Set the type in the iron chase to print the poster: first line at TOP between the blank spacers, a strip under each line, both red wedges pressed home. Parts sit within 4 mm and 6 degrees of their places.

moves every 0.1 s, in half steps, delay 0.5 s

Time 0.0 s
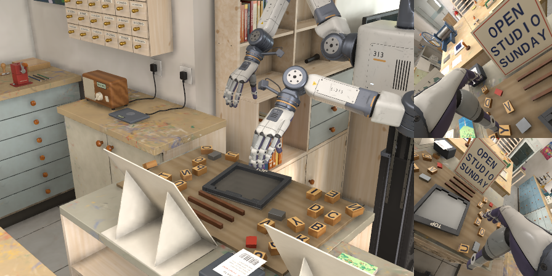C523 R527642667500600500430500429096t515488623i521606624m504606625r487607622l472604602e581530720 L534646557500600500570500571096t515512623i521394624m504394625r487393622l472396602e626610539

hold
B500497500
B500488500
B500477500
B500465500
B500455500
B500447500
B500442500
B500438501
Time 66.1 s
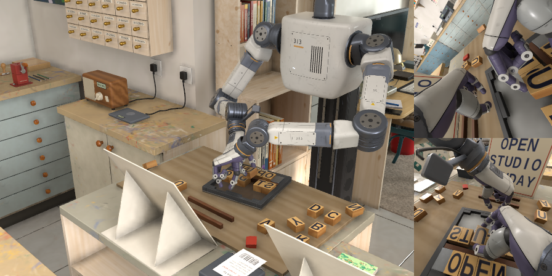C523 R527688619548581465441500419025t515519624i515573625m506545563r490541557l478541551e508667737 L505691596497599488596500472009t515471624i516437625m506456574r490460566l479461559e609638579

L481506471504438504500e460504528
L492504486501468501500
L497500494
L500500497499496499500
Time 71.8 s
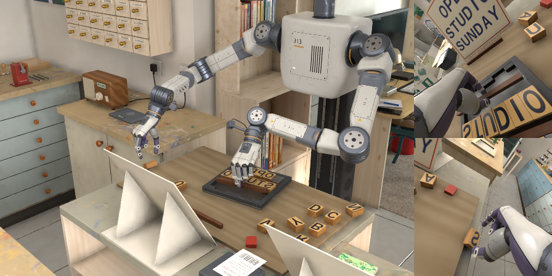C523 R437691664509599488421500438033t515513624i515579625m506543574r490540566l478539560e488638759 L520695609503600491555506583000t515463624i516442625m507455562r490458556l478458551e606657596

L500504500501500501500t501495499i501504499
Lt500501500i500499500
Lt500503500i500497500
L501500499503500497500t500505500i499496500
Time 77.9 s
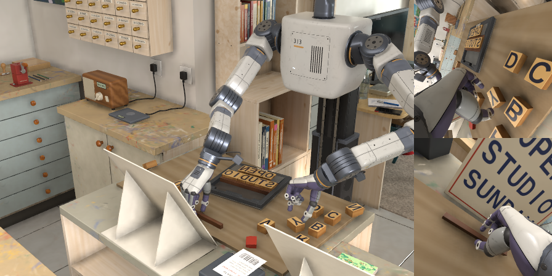C523 R485699573500600500430500429009t515529624i515564625m506543574r490540566l479539560e510646674 L557691555467593483545500411033t515486624i515420625m506456574r490460566l479461560e654629572

R500500500t501506498i501493497m500500499r500500499l500500499
R500494500t501513496i502487495m500500497r500500497l500500497
R500482500t502517494i503484493l501500497e489492503
R503456503i502485494m500500497r500500497
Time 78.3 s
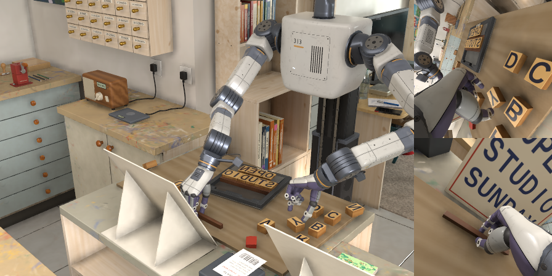C523 R485700573500600500430500429002t515534625i516559626m506543574r490540566l479539560e511646674 L557691555467593483545500411033t515486624i515420625m506456574r490460566l479461560e654629572

R508438509t502516494i502484494m500500497r500500497l501501497
R531444532501496501500m500500497
R557462559503490503500m500500497r500500497l500500498 L500500500
R584484589504486504500m500500497r500500497l500500498
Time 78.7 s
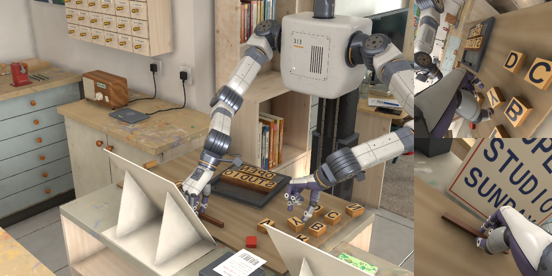C523 R485699573500600500430500429000t515535624i517557625m506544572r490540564l479539557e510645674 L557691555467593483545500411033t515486624i515420625m506456574r490460566l479461560e654629572

R599496605504484504500e483550586
R606504612506484503500m500500497r500501497l500501498e489546583
R603508606506484503500e496538573
R581510583506488503500m500500497
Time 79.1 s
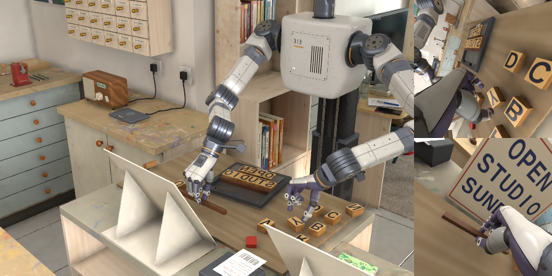C523 R489689577499600500431500427000t515536624i516557625m506544569r490540561l479540555e507645677 L557691555467593483545500411033t515486624i515420625m506456574r490460566l479461560e654629572

R553512554504492501500m500501498r499501499l500501499
R528510526503496500500
hold
Rm500500499r500502499
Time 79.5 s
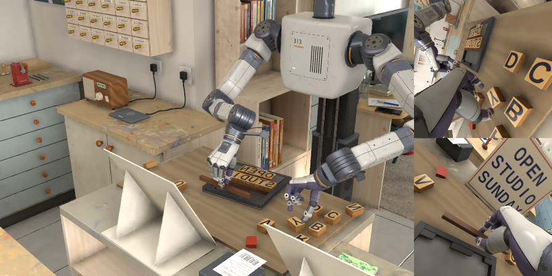C523 R511688600496600502440499420000t515536624i516557625m507544565r490541557l479540552e503657697 L557691555467593483545500411033t515486624i515420625m506456574r490460566l479461560e654629572

hold
hold
R500504503497500503500
R501510504496502504500
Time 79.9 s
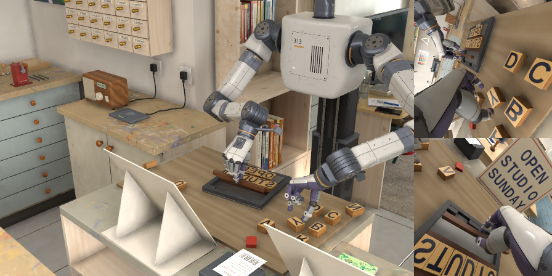C523 R518690607494600503443500418000t515536624i516557625m507545563r490542556l478541551e504660702 L557691555467593483545500411033t515486624i515420625m506456574r490460566l479461560e654629572

R503518506493502504500
R501522504493502504500
R500522503496502504500
R503520500
R504512496499500499500
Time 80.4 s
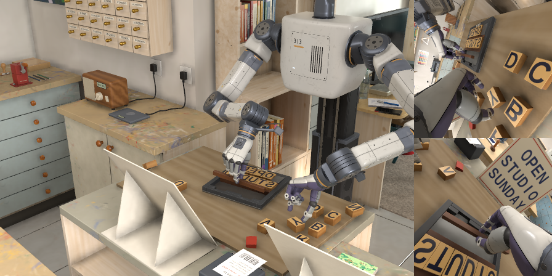C523 R518690607493600503443498418000t515536624i516557625m507545563r490543556l478541551e505661703 L557691555467593483545500411033t515486624i515420625m506456574r490460566l479461560e654629572

R504508496497500497500
R501512499494500494500
R499516501493500490500
R497514503494500491500
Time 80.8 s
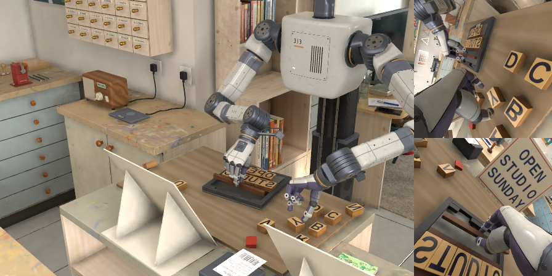C523 R518694608491600499442494419000t515536624i516557625m507545563r490543556l478541551e506662705 L557691555467593483545500411033t515486624i515420625m506456574r490460566l479461560e654629572

R499508501t501512496i502488495
R499504501t501504499i501496499
R500502500t500499500i500501500
R500502500t500497500i500503500
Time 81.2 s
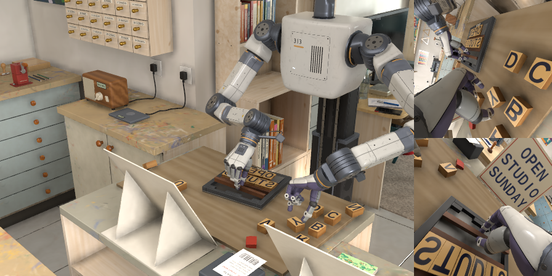C523 R519697607493600497442494419000t515536624i516557625m507545563r490543556l478541551e506663707 L557691555467593483545500411033t515486624i515420625m506456574r490460566l479461560e654629572

R500500500494500503500t500500499i500500499
R499496501483498511500t500498500i499502500 L499506501
R500494503470498521500t500492500i499509500m500500502r500499502l500499502e501510538 L499514501
R503494503466496525500t500491500i499510500m500497504r500496503l501497503 L497526503500502500500
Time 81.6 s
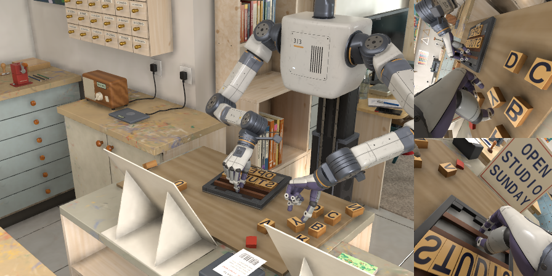C523 R518699608496600495442494419001t515535624i516558625m507545563r490543556l478541551e506664708 L557691555467593483545500411033t515486624i515420625m506456574r490460566l479461560e654629572

R501494501470496521500t500494501m500499507r500499505l500498505 L497534503
R499496496481498512500i500502500m500500504r500499503 L499530501
R493500490m500500506r500501505l501500502 L500518500t500494500i500505500
R489500480m500500505l501500502 L500508500501500501500
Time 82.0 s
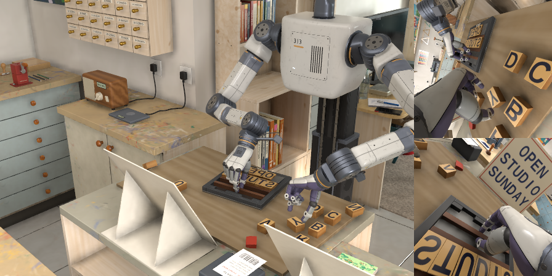C523 R518698607491599487443485419005t515533624i516560625m507545563r490543556l478541551e507665712 L557692555467593483545500411033t515486624i515420625m506456574r490460566l479461560e653629572

R483500474 L500504500t500494500i500505500
R482500476r500500502l500500502 Lt500499500i500505500
R486500480m499501501l500500502 Lt501495499m500500499r500500499
R492498489 L500498500t501489498i501511498m500500497r500500497l500500498
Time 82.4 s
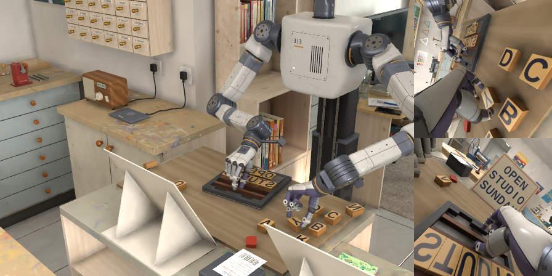C523 R517697607480593471447464423016t515525625i515569625m507543569r490541561l478539556e508667717 L557697556466593483544500410033t515486624i515420625m506456574r490460566l479461560e652632573

Rr500499501 L500492500t502482497i502516497l501500497
R503500503 L499470501500498500500t501483497m500500497r500500497
R503498506506500497500t501501499 L496448504500496500500t501482496i502517496m500500497r500500497l501499497
R500494503520500486500e483484474 L490446513500488500500m500500497r500500497
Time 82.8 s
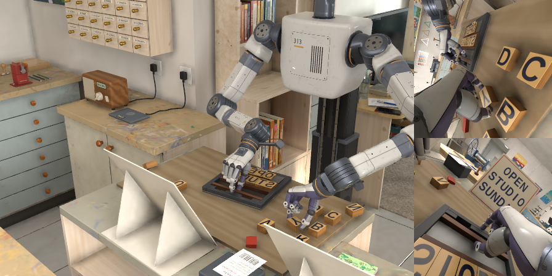C523 R514697602480593471447464423016t515525625i515569625m507543573r490541565l479539558e508666713 L557698556466593484544500410027t515482624i515425625m506456574r490460566l479461560e652632573

R496488496536500476500 L481460524500480500500m500500497r500500497l500500498e514478495
R496488493531500478500 L468482539501466499500m500500497r500500497l500500498
R500490494520500486500 L457494550499454499500
R501484499509500494500 L448500562500446500500m500500497r500499497l500499498
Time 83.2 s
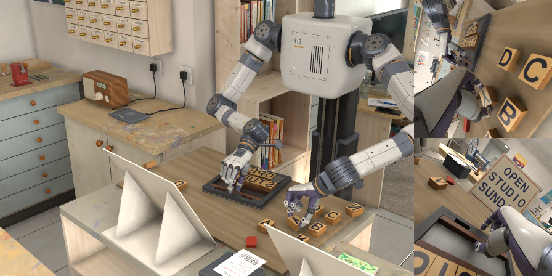C523 R514697601480593471447464423017t515524625i515569625m506544574r490540566l479539559e507666713 L557694556466593484545500411024t515480624i515426625m506456571r490460563l479461557e653630572

R499472501t500495500i500505500 L444498569500442500500e486522505
R486472503500498497500t500489500i500511500 L444498571501440501500m500500497l500499498e473556518
R467482504499498496500 L441500571501438501500m500499498r499499499e460576528
R428492506496496487500 L438500568500436500500e442582535
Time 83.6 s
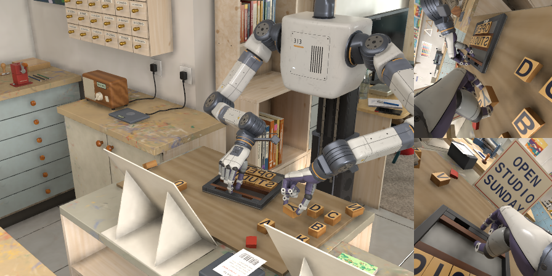C523 R514695602492599489444486418016t515525624i515569625m506544574r490540566l479539559e504661705 L552688561471593478560500420024t515480624i515426625m506456567r490460559l479460554e655627572

R387498510495494480500 L437498567499434501500
R351500513493492476500 L435498568499432501500r500499499l500499500
R340500516490492473500 L437498570499432501500
R337500516490492473500 L437500570499432499500
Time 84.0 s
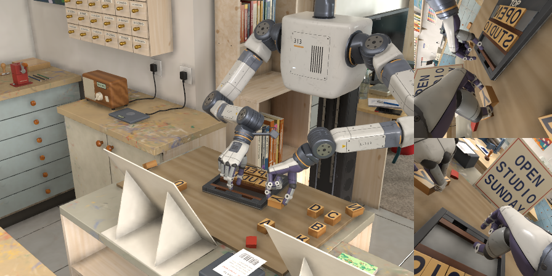C523 R513691602495599491444490418027t515518624i515576625m506544574r490540566l479539559e502659705 L542688575482593468586500449024t515480624i515426625m506456564r490459557l479459552e650636575

R336498515490492473500 L438502568499432499500
R350500512492492474500 L438502568499434499500e367538582
R368504511495494477500 L438500568499434499500e366516577
R412506507496496484500 L437500567499434499500e370500582
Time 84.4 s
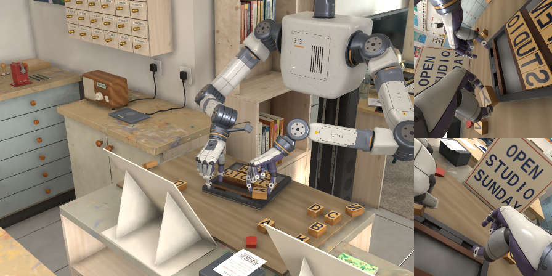C523 R490690604509599488447494415033t515514624i515580625m506544574r490540566l479539559e492652714 L530688589496593464600500491025t515480624i515426625m506455563r490458556l478458551e632652584

R453506504497498491500 L440500567499434499500e376488585
R484504501 L448500561499442499500e392472569
L457498553499452499500e406460550
R500500500 L467502538500464500500e432462533
